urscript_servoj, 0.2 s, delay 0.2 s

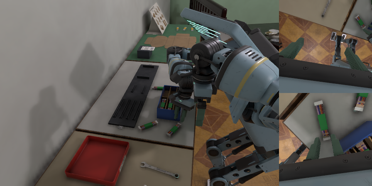R joints 121 6 -89 115 -102 83 51, 366 84 59, 12 19 -97, 85 -53 0, 29. L joints 44 121 26 120 136 -102 39, 314 357 330, 0 0 -100, 0 -100 0, 110. Torso joints 313. Base. Camera 392 938 781, 17 -82 -55, -98 -18 -4
servoj([2.1124, 0.1027, -1.5542, 2.0089, -1.7778, 1.4540, 0.8983]) # right
rq_move(187) # right
servoj([0.7656, 2.1196, 0.4506, 2.0888, 2.3815, -1.7799, 0.6876]) # left
rq_move(0) # left
set_torso([0.313])
set_base([0.000, 0.000, 0.0000])

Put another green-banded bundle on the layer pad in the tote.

servoj([2.0803, 0.1040, -1.6268, 2.0065, -1.8420, 1.4000, 0.9084]) # right
servoj([0.7669, 2.1220, 0.4530, 2.0850, 2.3842, -1.7827, 0.6863]) # left
set_torso([0.312])
set_base([0.000, 0.000, 0.0001])
